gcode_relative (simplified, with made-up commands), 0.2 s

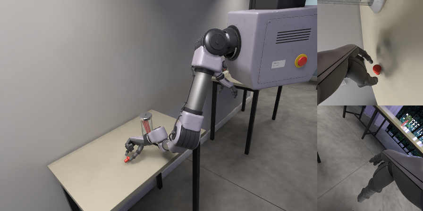R 587 -185 134, 6 1 -100, -56 -82 -4, 96, tips 15 -12 123, 26 105 124, 5 106 125, -16 106 122, -40 102 103. L 235 594 35, -33 74 -59, -91 -41 0, 28, tips 15 -17 124, 23 -76 126, 5 -44 75, -11 -40 66, -27 -38 60. Base. Camera -656 560 763, 88 -16 -45, -21 -97 -8

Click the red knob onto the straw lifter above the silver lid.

T2 G91 G1 X0.0 Y-0.1 Z-9.4 A0.0 B0.0 C0.0 S26.1
T2 M100 (thumb) 0.1 -1.6 0.0
T2 M100 (index) 0.0 2.6 -0.1
